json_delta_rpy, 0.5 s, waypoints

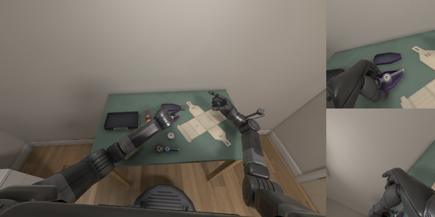R 529 -223 978, 2 95 31, 100 -1 -2, 72, tips 15 -12 123, 15 106 124, 6 44 75, -10 40 66, -21 40 59. L 511 -3 815, 14 -29 -95, -89 -46 0, 31, tips 16 -15 124, 15 -78 125, 6 -45 62, -10 -43 56, -22 -42 51. Base. Head 3 50. Camera 70 3 1452, 63 4 -77, 6 -100 0

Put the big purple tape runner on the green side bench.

{"right": {"position": {"x": 0.1, "y": -0.1, "z": -0.1}, "thumb": {"thumb_x": 0.1, "thumb_y": 0.0, "thumb_z": 0.2}, "index": {"index_x": -0.1, "index_y": -0.1, "index_z": 0.0}, "middle": {"middle_x": 0.0, "middle_y": 0.1, "middle_z": -0.3}, "little": {"little_x": -0.7, "little_y": 0.1, "little_z": -0.4}}, "left": {"position": {"x": -0.4, "y": -0.9, "z": 4.7}, "grip": 0.37, "thumb": {"thumb_x": 0.3, "thumb_y": 3.7, "thumb_z": 0.1}, "index": {"index_x": -0.2, "index_y": -2.9, "index_z": -0.3}, "middle": {"middle_x": 0.0, "middle_y": 0.0, "middle_z": -0.1}, "ring": {"ring_x": -0.2, "ring_y": -0.2, "ring_z": -0.1}, "little": {"little_x": 0.4, "little_y": 0.0, "little_z": -0.1}}}
